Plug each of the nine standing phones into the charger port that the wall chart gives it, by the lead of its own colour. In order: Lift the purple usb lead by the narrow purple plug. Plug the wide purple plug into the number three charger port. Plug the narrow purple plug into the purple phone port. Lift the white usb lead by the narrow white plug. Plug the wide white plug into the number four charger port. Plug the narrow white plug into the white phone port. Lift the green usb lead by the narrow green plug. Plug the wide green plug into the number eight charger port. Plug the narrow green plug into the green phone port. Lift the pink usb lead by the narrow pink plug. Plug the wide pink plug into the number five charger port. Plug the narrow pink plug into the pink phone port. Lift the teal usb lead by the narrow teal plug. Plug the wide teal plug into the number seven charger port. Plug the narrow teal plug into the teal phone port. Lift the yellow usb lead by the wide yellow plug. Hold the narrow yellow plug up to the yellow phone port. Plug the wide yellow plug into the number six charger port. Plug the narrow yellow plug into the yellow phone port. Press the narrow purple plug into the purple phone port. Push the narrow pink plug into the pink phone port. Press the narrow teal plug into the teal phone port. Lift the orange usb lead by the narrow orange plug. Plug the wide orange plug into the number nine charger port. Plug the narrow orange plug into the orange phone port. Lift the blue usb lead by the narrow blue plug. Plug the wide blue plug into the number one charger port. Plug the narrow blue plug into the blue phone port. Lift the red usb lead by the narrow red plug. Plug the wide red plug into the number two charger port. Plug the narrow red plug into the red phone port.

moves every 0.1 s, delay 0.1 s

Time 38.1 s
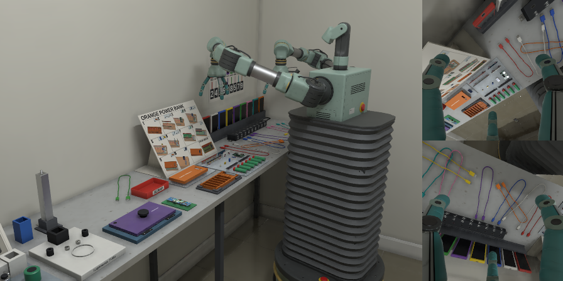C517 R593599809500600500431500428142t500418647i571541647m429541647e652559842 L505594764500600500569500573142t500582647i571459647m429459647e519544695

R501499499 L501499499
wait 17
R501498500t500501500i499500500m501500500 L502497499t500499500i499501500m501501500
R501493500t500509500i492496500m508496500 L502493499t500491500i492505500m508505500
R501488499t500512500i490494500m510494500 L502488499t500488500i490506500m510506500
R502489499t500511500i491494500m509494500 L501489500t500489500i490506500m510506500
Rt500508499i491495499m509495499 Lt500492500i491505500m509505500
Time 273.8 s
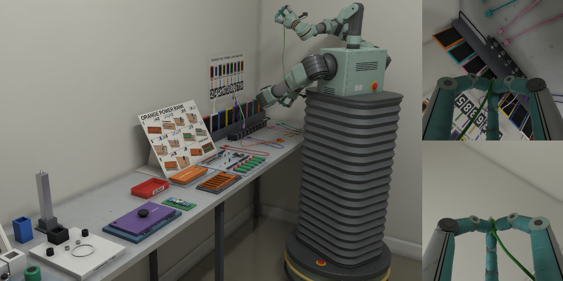C517 R598494859456457579479591537010t500490631i513505632m487505632e681513848 L603622851453567558542574448007t500508631i512494633m489494633e571603784

hold
Li473511474m526511473
hold
hold
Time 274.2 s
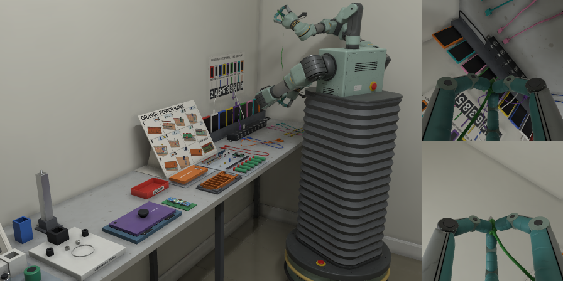C517 R596494857456457579479591537010t500490631i513505632m487505632e681513848 L602622850454567558542574448007t500508631i512494633m489494633e571603784

hold
hold
hold
Re498511505 Lt500491495
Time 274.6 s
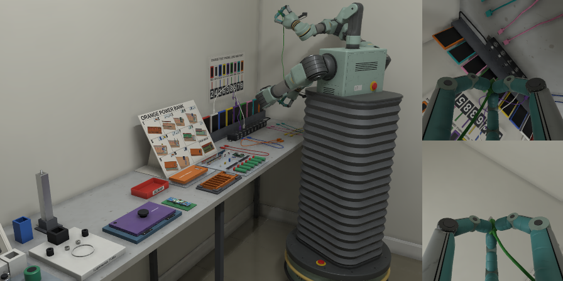C517 R597494858456458579479591537010t500490631i513505632m487505632e681513848 L602622851454567558542574448007t500508631i512494633m489494633e571603784

Re493528512
Re489542516
Re486548515
Re485550512
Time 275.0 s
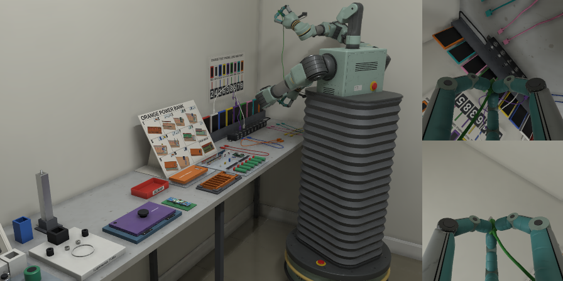C517 R596494858456458579479591537010t500490631i513505632m487505632e678524852 L602622851454567558542574448007t500508631i512494633m489494633e571603784

Re484549508
Re482549504
Re482547501
Re480546497
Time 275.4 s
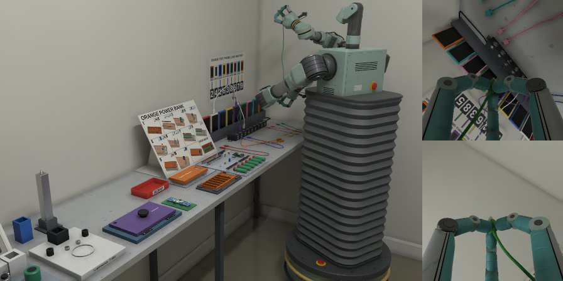C517 R596494858456458579480591537010t500490631i513505632m487505632e672542854 L602622851454567558542574448007t500508631i512494633m489494633e571603784

Re483540496
hold
hold
hold
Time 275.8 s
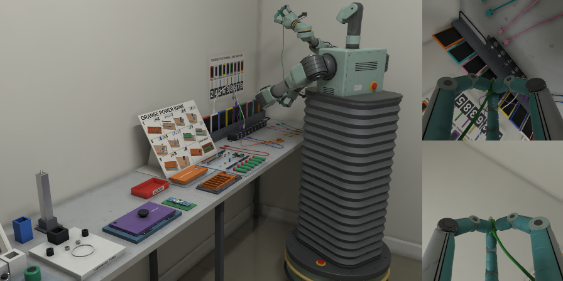C517 R596494858456458579480591537010t500490631i513505632m487505632e667552853 L602622851454567558542574448007t500508631i512494633m489494633e571603784

Lt500492496m526511472
hold
hold
R505502505497498502500
